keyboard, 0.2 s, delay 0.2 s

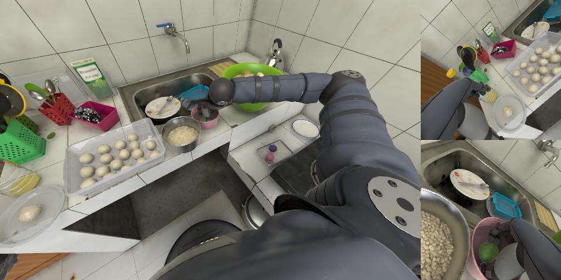R -22 421 443, 0 100 1, -38 -1 92, 39, tips 15 20 124, 24 75 125, 8 74 125, -9 40 66, -22 39 59. L -432 213 30, 0 100 0, 41 0 -91, 96, tips 15 12 123, 21 -106 124, 4 -106 125, -13 -107 122, -28 -104 102. Head -24 52. Camera 637, 0 79 62, 100 0 0

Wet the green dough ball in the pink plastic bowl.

R> x14 thumb 8 9 0 index -3 -8 0 middle -4 -10 0 ring -1 -2 -6 little 1 -2 -5
